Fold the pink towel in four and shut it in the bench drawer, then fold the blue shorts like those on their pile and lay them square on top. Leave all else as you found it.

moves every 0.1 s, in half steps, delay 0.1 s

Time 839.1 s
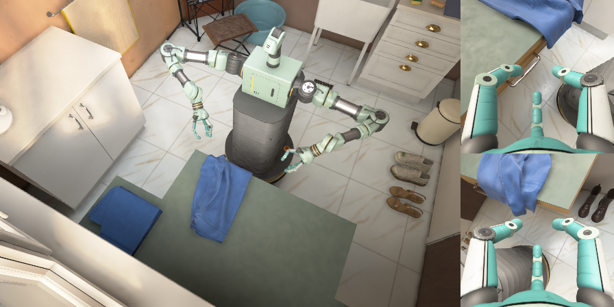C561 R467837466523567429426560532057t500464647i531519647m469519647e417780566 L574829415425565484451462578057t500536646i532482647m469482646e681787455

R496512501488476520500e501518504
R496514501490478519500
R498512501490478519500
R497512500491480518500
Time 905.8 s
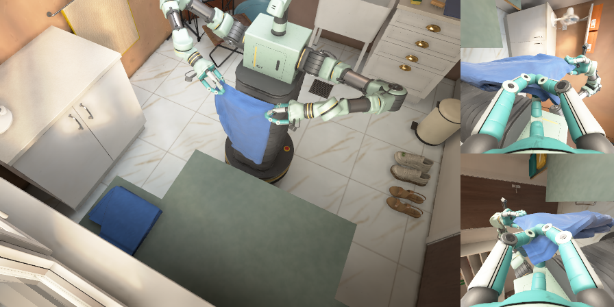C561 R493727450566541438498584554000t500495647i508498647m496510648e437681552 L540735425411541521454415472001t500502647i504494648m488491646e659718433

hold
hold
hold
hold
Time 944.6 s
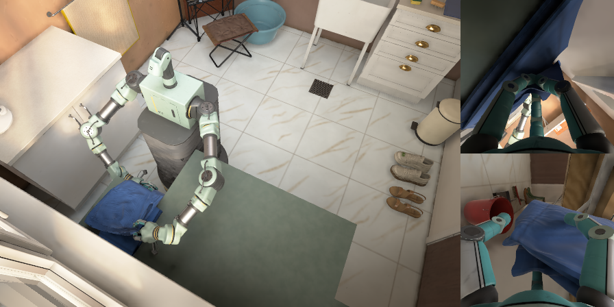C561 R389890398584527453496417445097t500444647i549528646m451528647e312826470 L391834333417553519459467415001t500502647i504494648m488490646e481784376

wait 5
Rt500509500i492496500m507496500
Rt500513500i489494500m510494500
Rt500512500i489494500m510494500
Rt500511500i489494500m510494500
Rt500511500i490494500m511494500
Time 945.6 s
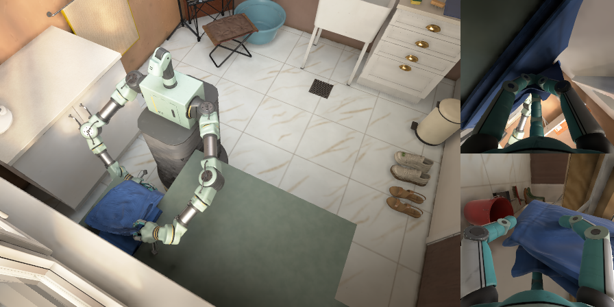C561 R389890398584527453496417445076t500455647i540523646m459523647e312826470 L391834333417553519459467415001t500502647i504494648m488490646e481784376

Rt500510500i491494500m511494500
Rt500512497i486492496m515492496
Rt500523492i472484488m528484487
Rt500528488i468481482m532481481
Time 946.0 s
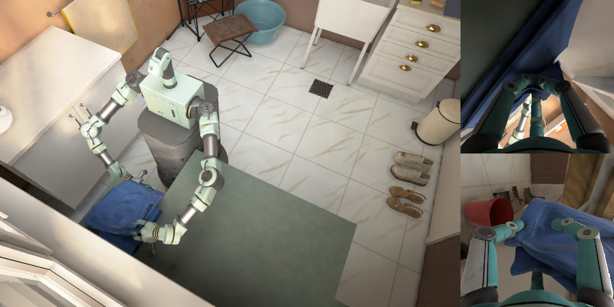C561 R389890398584527453496417445049t500467646i528516646m472516646e312826470 L391834333417553519459467415001t500502647i504494648m488490646e481784376

Rt500517494i481489491m519489491
Rt500515494i484491492m516491492
Rt500515493i482492491m518491490
Rt500517491i480490488m520489487
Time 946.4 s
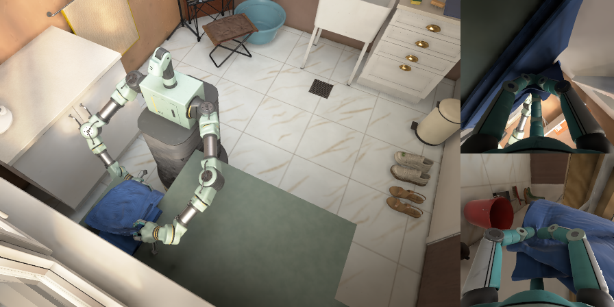C561 R389890398584527453496417445007t500486641i509503638m490504638e312826470 L391834333417553519459467415001t500502647i504494648m488490646e481784376

Rt500521489i477489485m524488485
Rt500523488i476489484m525487484
Rt500523487i475488483m526487483
Rt500524486i473487481m527485481
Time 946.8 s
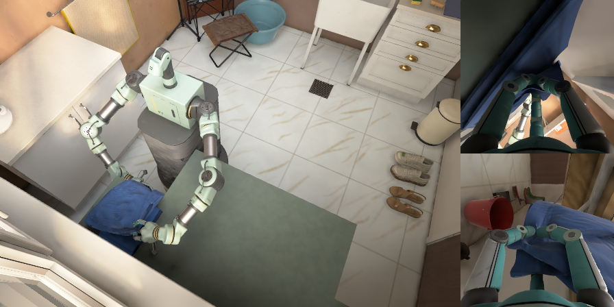C561 R389890398584527453496417445005t500488644i509502641m491505641e312826470 L391834333417553519459467415001t500502647i504494648m488490646e481784376

Rt500524485i473487480m527484480
Rt500525484i472487478m527484478
Rt500525483i472486477m528484477
hold
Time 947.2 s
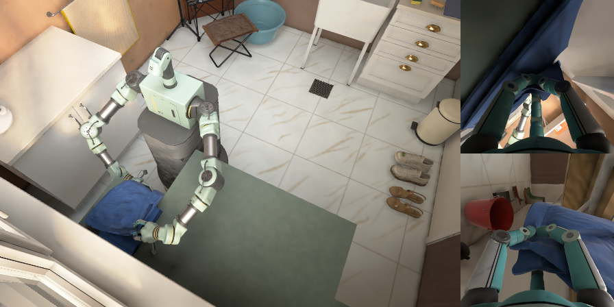C561 R389890398584527453496417445004t500489645i509503643m491506643e312826470 L391834333417553519459467415001t500502647i504494648m488490646e481784376

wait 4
R502496509506502498500
R503494516511504494500
R505492522515506493500
R505492525518506490500
R506490526519506489500
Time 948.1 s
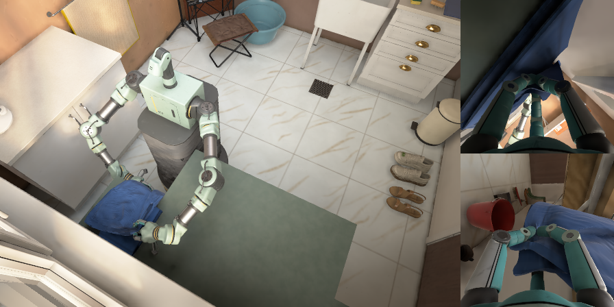C561 R390889400584527453493419441004t500489645i509503643m491506643e311825471 L391834333417553519459467415001t500502647i504494648m488490646e481784376

R506488526521506491500
R506486529522508489500
R506484529524508488500
R507484530525510487500
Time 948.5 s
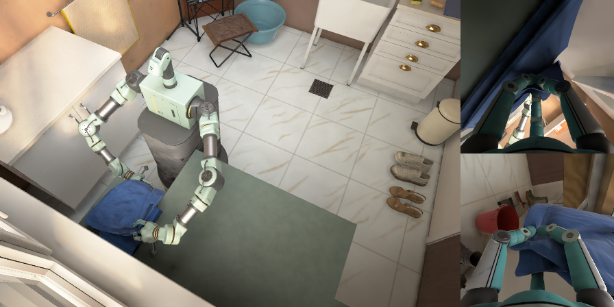C561 R391888405583528453486428432004t500489645i509503643m492506643e308824474 L391834333417552519459467415001t500502647i504494648m488490646e481784376

R507482530525510487500
R507480530525510487500
R507478530528510487500
R507476530528510484500
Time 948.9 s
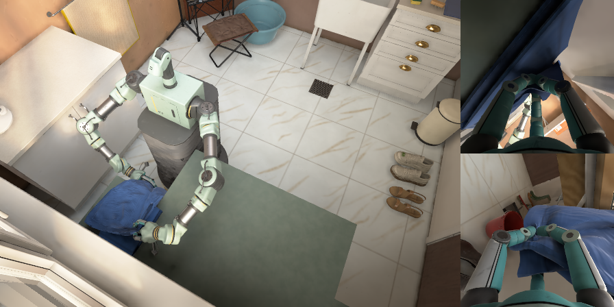C561 R392886409583529452478438424004t500489645i509502643m492506643e306823476 L391834333417552519459467415001t500502647i504494648m488490646e481784376

R508476532530510483500
R510474534530512483500
R510468534530512483500
R507464533530514483500
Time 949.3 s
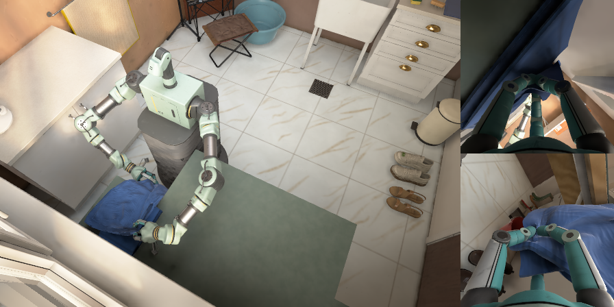C561 R393882414582530452467456417004t500489645i509502643m492506643e303821480 L391834333417552519459467415001t500502647i504494648m488490646e481784376

R508460532530514480500
R508458532532514479500
R508456532532514479500
R509454529533514480500
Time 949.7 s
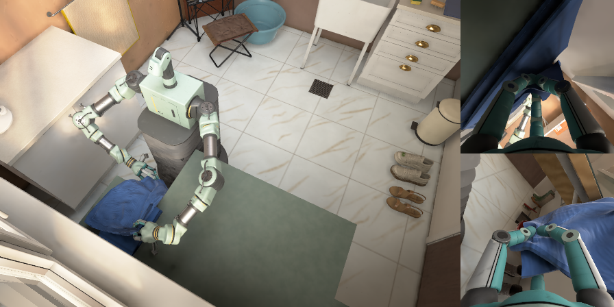C561 R394877418582530451458472414004t500489645i509502643m492506643e301820484 L391834333417553519459467415001t500502647i504494648m488490646e481784376

R508452525533514480500
R509450521532514479500
R507448518533514478500
R508448516533514478500i471487477
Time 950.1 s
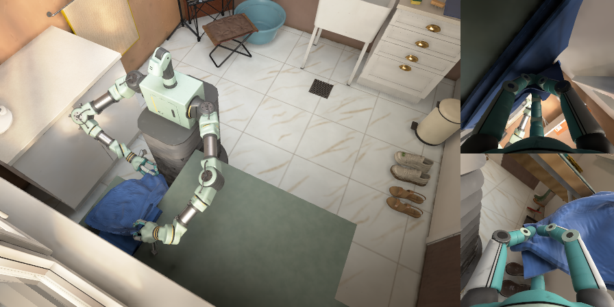C561 R395870422581530450449493414004t500489645i509502643m493506643e298820490 L391834333417553519459467415001t500502647i504494648m488490646e481784376

R507446515533516478500
R509444514533516478500
R507442512533516478500
R506438511533514478500
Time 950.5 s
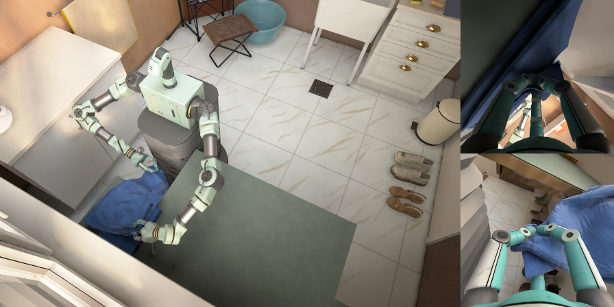C561 R396861424580529448442516420004t500489645i510502643m493507643e297822497 L391834333417553519459467415001t500502647i504494648m488490646e481784376

R505436509533516478500
R505434506533516478500
R504434505533516478500
R503432500533516478500
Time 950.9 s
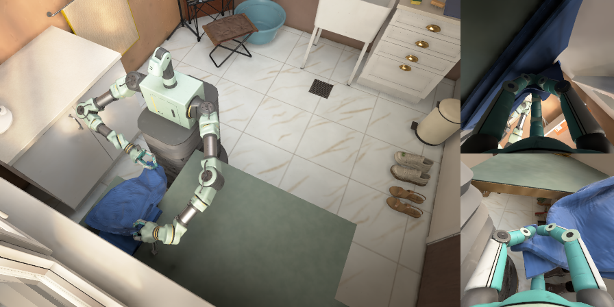C561 R397852425580529447439538430004t500489645i510502643m493507643e298827503 L391834333417553519459467415001t500502647i504494648m488490646e481784376

R502428496532516476500
R504426492532516476500
R503422487531516477500
R504422486531516477500
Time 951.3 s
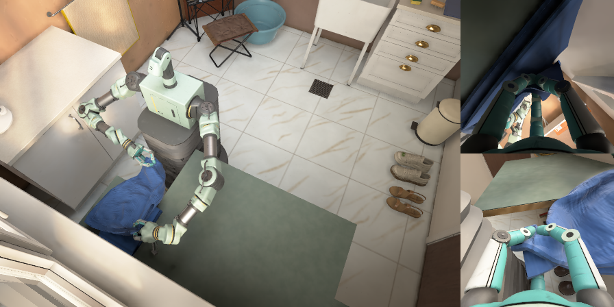C561 R397841424578529445440557444004t500489645i510501643m493507643e299830504 L391834333417553519459467415001t500502647i505494648m488490646e481784376

R504424483531516477500
R503428482531514477500
R503430479531514477500
R502432477529514479500
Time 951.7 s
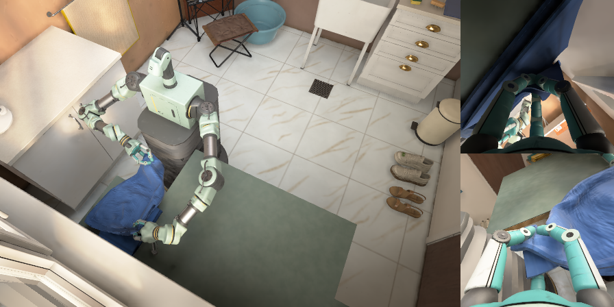C561 R397829422577529444444573460004t500489645i510501643m494507643e300830499 L391834333417553519459467415001t500502647i505494648m488490646e481784376

R504434476529514479500
R504436473527514480500
R503438472526514478500
R501440470525514480500
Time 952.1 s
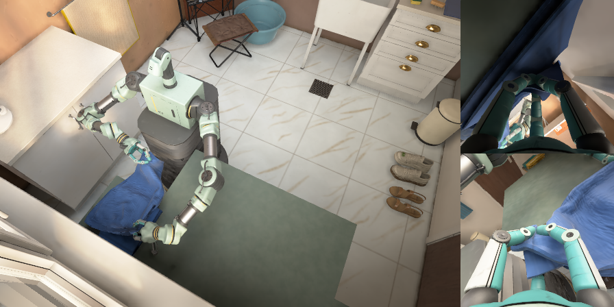C561 R398818417576529442452585480004t500489645i510501643m494507643e302827489 L391834333417553519459467415001t500502647i505494648m488490646e481784376

R500444469525514480500
R500446469524512482500e509476454
R499448470524512482500e505472456
R499450470522510482500
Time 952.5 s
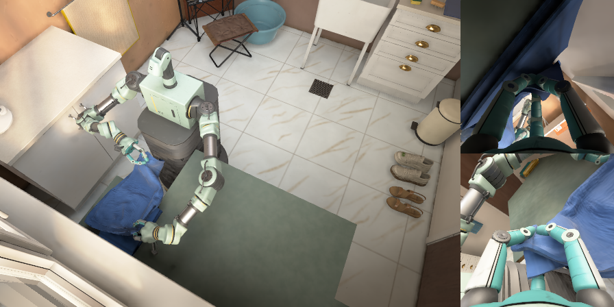C561 R398810412575529441460591493004t500489645i510501643m494507643e303825484 L391834333417553519459467415001t500502647i505494648m488490646e481784376

R496452470520510483500
R496454470518508485500
R494456468517508486500
R496460470517506486500
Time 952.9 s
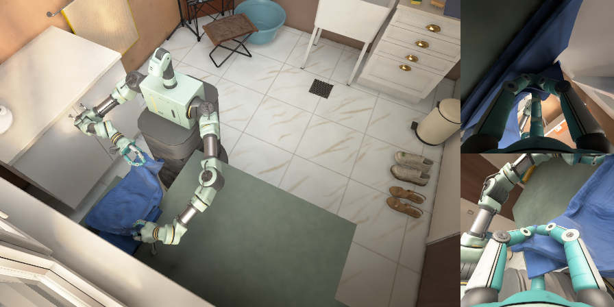C561 R397803407575529440469595506004t500489645i510501643m494507643e304821477 L391834333417553519459467415001t500502647i505494648m488490646e481784376

R494462471515506487500
R493466472515506487500
R494470477512506490500
R497476484509504492500
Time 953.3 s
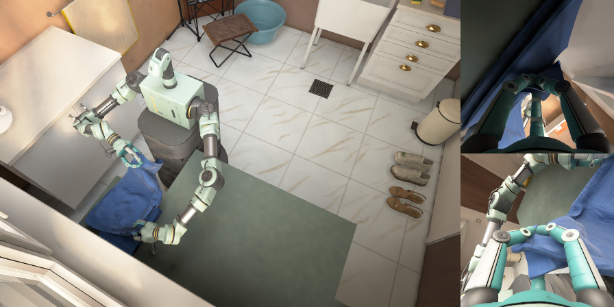C561 R396797402575529441476596516004t500489645i510501643m494508643e306818473 L391834333417553519459467415001t500502647i505494648m488490646e481784376

hold
R500492500
hold
hold
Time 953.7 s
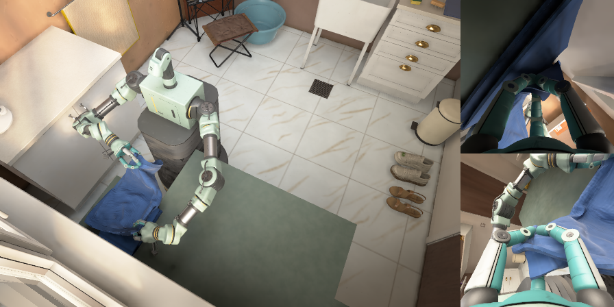C561 R396795399575529441479596521004t500489645i510501643m494508643e307816471 L391834333417553519459467415001t500502647i505494648m488490646e481784376

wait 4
R500498503 L501494504t500475482i469521470m529519478
Lt500492492i485511486m517512490
L500492503t500504498i500503496m507506499
L501492502t500514500i510497499m498501501
Lt500508500i506497499m502502501
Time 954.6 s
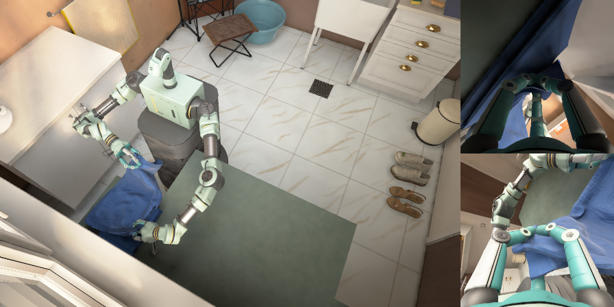C561 R396795399575529441479596521004t500489645i510501643m494508643e307816471 L391834333417553519459467415004t500507646i507496647m488493647e482784376

L500492503t500515500i512493500m495497500
Lt500506500i507496500m497499499
L501494504t500508500i512493500m493496499
L501496504t500502500i511493501
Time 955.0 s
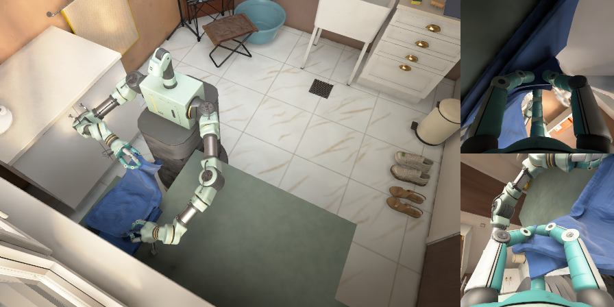C561 R396795399575529441479596521004t500489645i510501643m494508643e307816471 L391832332417552519459467415020t500520646i514492645m485491646e482783376

L504496502t500504500i513492501m495497500
L509498498i513492502
L516500492i513493502m498498500
L524502485t500502500i513493503m498499500
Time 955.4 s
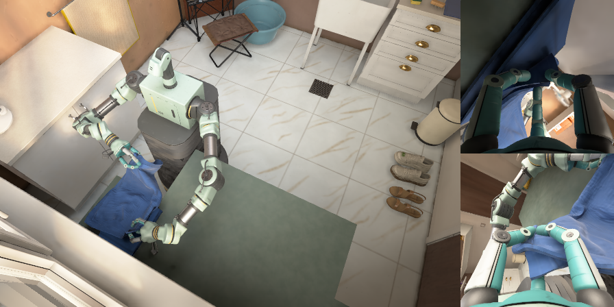C561 R396795399575529441479596521004t500489645i510501643m494508643e307816471 L391831332417552519459467415032t500524646i520488644m479488646e482783376

L532502482i512494503
L539502478t500502500i512495503m498499500
L542498478
L547496479i508497502
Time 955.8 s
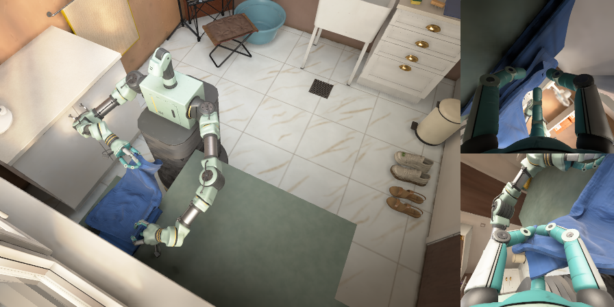C561 R396795399575529441479596521004t500489645i510501643m494508643e307816471 L395831329417553519459467415039t500526646i526484646m478487646e482784376

L551488483t500501500i504499501
L554480489i495503500
L539480497i492504499
Li492504499
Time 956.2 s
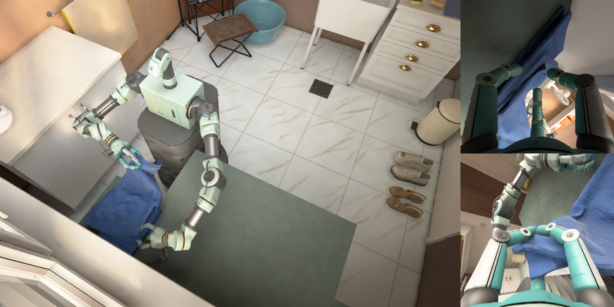C561 R396795399575529441479596521004t500489645i510501643m494508643e307816471 L404830325417552519459467415043t500527646i530483648m477487646e485784376

hold
L501496504
hold
hold
Li499500500
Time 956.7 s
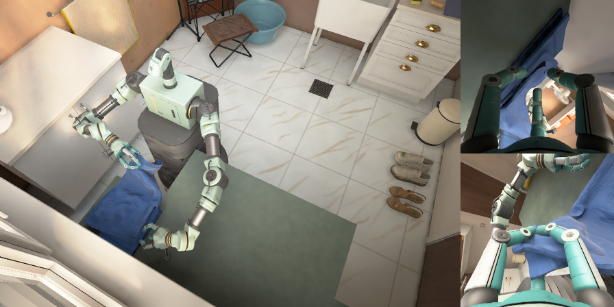C561 R396795399575529441479596521004t500489645i510501643m494508643e307816471 L406829325417552519459467415039t500527646i524486647m477487646e486784376

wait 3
L509490511497504503500t500501500i501500500m499499500
L517484517492508506500t500502500i501499500m498499500
L529478525488510510500
L534474529486512511500t500502500i502499500m498499500
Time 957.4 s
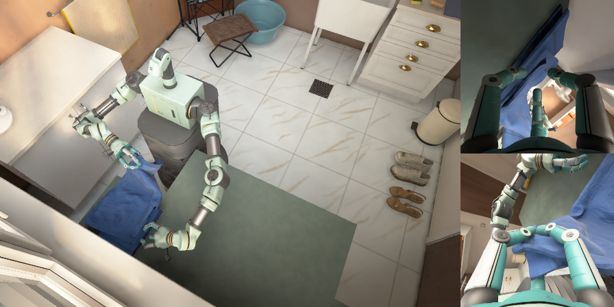C561 R396795399575529441479596521004t500489645i510501643m494508643e307816471 L407828326417551520458464417041t500529646i524486647m476486646e487783377

L538472533483514511500
L539470538482516513500t500502500i502499500m498498500
L540470545480518514500i502499500m498499500e553490513
L538468549480518517500t500503500i503499500m497498500
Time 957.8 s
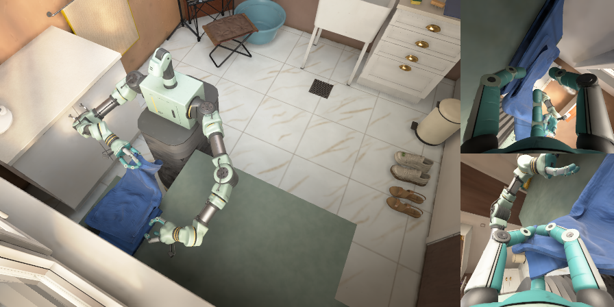C561 R396795399575529441479596521004t500489645i510501643m494508643e307816471 L414824332415547522454453425046t500531646i526485647m473485646e499782379

L536468556478518518500t500502500i502499500
L534470560477518519500t500503500i503498500m497498500
L534470566477516519500m498499500
L535470567474516519500t500503500i503498500m497499500
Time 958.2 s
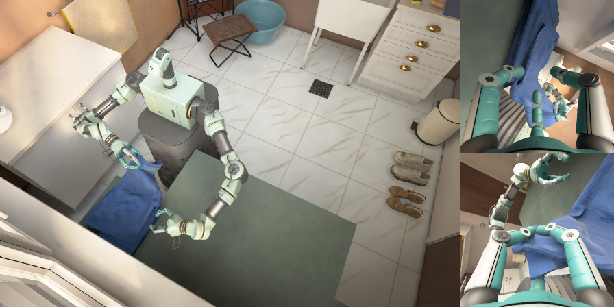C561 R396795399575529441479596521004t500489645i510501643m494508643e307816471 L420819341412541525453439436052t500534646i529483647m470483646e511781384

L536470572474516519500m498499500
L534470573473516520500t500503500i503498500m497498500
L533472574474516522500
L533476574474516522500t500503500i503498500m497498500
